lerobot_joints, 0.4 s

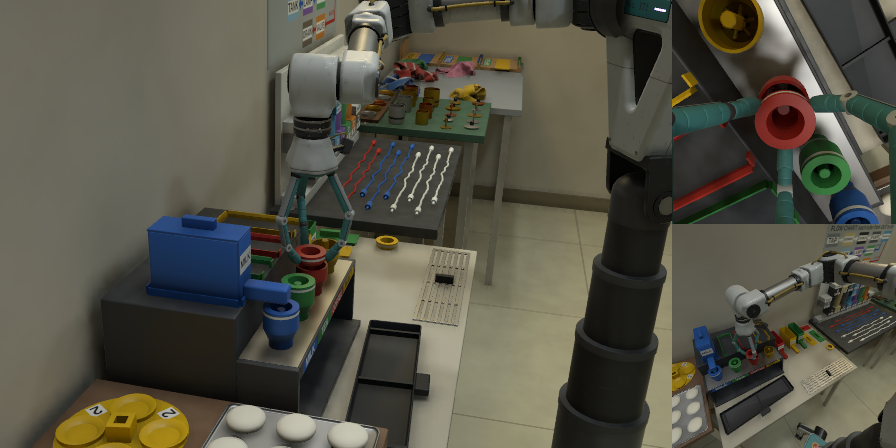R joints 82 32 -98 104 80 -80 -22, 558 -75 217, 0 0 -100, -9 100 0, 47, tips 0 -29 198, 27 16 199, -25 15 199. Torso joints 461. Base. Camera 765 1079 742, -20 -91 -37, -98 20 3
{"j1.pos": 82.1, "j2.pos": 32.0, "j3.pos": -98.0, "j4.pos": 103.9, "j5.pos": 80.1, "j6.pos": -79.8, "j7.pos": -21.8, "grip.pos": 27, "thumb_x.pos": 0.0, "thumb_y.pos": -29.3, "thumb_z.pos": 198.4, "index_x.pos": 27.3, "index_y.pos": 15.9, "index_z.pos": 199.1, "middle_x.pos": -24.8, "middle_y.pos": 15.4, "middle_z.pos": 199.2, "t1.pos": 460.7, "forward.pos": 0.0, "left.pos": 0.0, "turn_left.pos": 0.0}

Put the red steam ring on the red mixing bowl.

{"j1.pos": 81.8, "j2.pos": 32.3, "j3.pos": -97.9, "j4.pos": 103.4, "j5.pos": 81.1, "j6.pos": -80.1, "j7.pos": -22.7, "grip.pos": 19, "thumb_x.pos": 0.5, "thumb_y.pos": -11.9, "thumb_z.pos": 194.0, "index_x.pos": 2.3, "index_y.pos": -0.1, "index_z.pos": 190.1, "middle_x.pos": -1.4, "middle_y.pos": 1.2, "middle_z.pos": 191.2, "t1.pos": 460.7, "forward.pos": 0.0, "left.pos": 0.0, "turn_left.pos": 0.0}
